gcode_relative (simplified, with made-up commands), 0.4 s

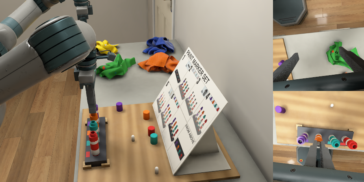R 460 -41 145, 0 0 -100, -10 -99 0, 10. L 456 396 244, 0 0 -100, 0 100 0, 128. Camera 496 -974 746, 12 86 -50, 99 -16 -4

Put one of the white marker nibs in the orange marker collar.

T1 G91 G1 X-0.1 Y0.0 Z-3.2 A0.0 B0.0 C0.0 S0.5
